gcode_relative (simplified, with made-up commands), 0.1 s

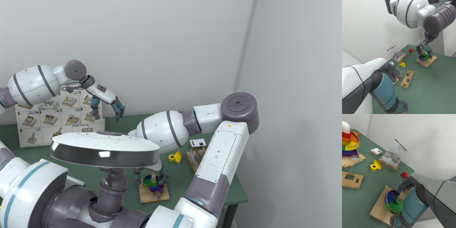R 457 29 77, -2 1 -100, 53 -85 -2, 71, tips 21 12 153, 33 104 154, 9 103 155. L 589 312 232, -1 -1 -100, -35 94 -1, 71, tips 21 -12 154, 34 -104 155, 9 -104 154. Base. Camera -194 -293 979, 75 28 -60, 38 -92 5

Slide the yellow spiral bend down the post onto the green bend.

T1 G91 G1 X0.2 Y0.0 Z19.9 A0.0 B0.0 C0.0 S70.1
